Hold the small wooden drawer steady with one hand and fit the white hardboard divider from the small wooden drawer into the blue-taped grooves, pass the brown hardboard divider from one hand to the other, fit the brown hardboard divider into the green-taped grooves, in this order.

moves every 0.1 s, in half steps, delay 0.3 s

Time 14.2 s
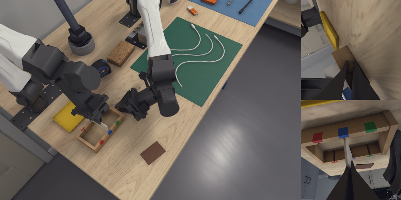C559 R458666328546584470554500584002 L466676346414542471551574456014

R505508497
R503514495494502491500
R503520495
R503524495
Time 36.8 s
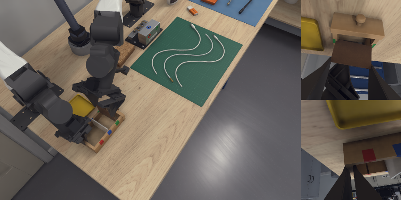C559 R446675315549581468554501584007 L459660335466574443579490440069

hold
hold
L492508508502502501500
L491502505497502497500
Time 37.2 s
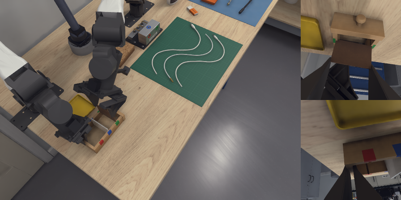C559 R446675315549581468554501584007 L459660335464575444579493440069

L492500502497504495500
L492498502494502493500
L492498502497500497500
L493500504500498500500
L494504508503498503500
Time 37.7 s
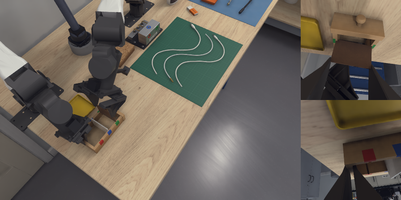C559 R446675315549581468554501584007 L459660335465574443579491440069

L493508512508498508500
L493510512509500510500
L495512512511500511500
L493514512514500513500
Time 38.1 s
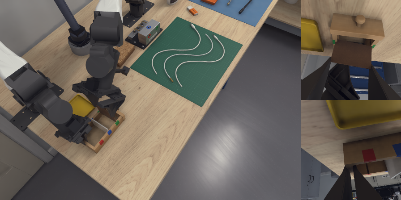C559 R446675315549581468554501584007 L459660335467574442579488440069

L492518515
L492520515513500511500
hold
hold
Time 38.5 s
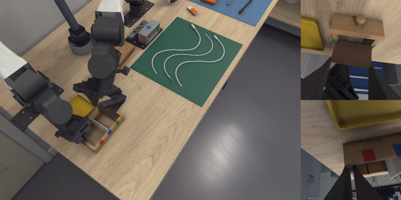C559 R446675315549581468554501584007 L459660335465574443579492440069

L492510508504500501500
L491502505499502496500
L491500505496502493500
L493500504496502493500
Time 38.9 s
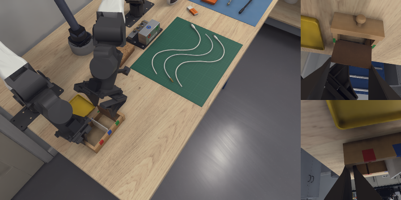C559 R446675315549581468554501584007 L459660335463574444579493440069

L493500504497498497500
L493500504500496500500
L494504508505496505500
L495508512508496508500
